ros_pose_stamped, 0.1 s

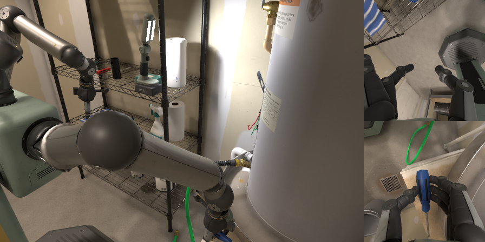R 290 -628 663, 26 8 -96, 95 -19 24, 18, tips 0 -19 144, 23 16 146, 0 17 146, -23 17 146. L 382 106 866, 1 32 -95, -55 -79 -27, 45, tips 0 33 145, 23 -103 129, 0 -30 146, -23 -101 131. Camera -194 -815 1355, 73 49 -48, 55 -83 0
right_pose: {position: {x: 0.2895, y: -0.6281, z: 0.6626}, orientation: {x: 0.761, y: 0.635, z: 0.126, w: 0.051}}
right_gripper: {position: 0.0181}
right_thumb: {thumb_x: 0.0000, thumb_y: -0.0190, thumb_z: 0.1440}
right_index: {index_x: 0.0230, index_y: 0.0162, index_z: 0.1460}
right_middle: {middle_x: 0.0000, middle_y: 0.0168, middle_z: 0.1463}
right_ring: {ring_x: -0.0230, ring_y: 0.0173, ring_z: 0.1461}
left_pose: {position: {x: 0.3821, y: 0.1062, z: 0.8661}, orientation: {x: -0.945, y: 0.284, z: 0.039, w: 0.155}}
left_gripper: {position: 0.0449}
left_thumb: {thumb_x: 0.0000, thumb_y: 0.0326, thumb_z: 0.1446}
left_index: {index_x: 0.0230, index_y: -0.1026, index_z: 0.1291}
left_middle: {middle_x: 0.0000, middle_y: -0.0301, middle_z: 0.1462}
left_ring: {ring_x: -0.0230, ring_y: -0.1010, ring_z: 0.1306}

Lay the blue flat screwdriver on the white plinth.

right_pose: {position: {x: 0.2893, y: -0.6290, z: 0.6617}, orientation: {x: 0.761, y: 0.635, z: 0.126, w: 0.051}}
right_gripper: {position: 0.0031}
right_thumb: {thumb_x: 0.0000, thumb_y: 0.0090, thumb_z: 0.1300}
right_index: {index_x: 0.0230, index_y: 0.0003, index_z: 0.1391}
right_middle: {middle_x: 0.0000, middle_y: 0.0007, middle_z: 0.1402}
right_ring: {ring_x: -0.0230, ring_y: 0.0006, ring_z: 0.1397}
left_gripper: {position: 0.0454}
left_thumb: {thumb_x: 0.0000, thumb_y: 0.0327, thumb_z: 0.1446}
left_index: {index_x: 0.0230, index_y: -0.1022, index_z: 0.1298}
left_middle: {middle_x: 0.0000, middle_y: -0.0299, middle_z: 0.1461}
left_ring: {ring_x: -0.0230, ring_y: -0.1036, ring_z: 0.1281}
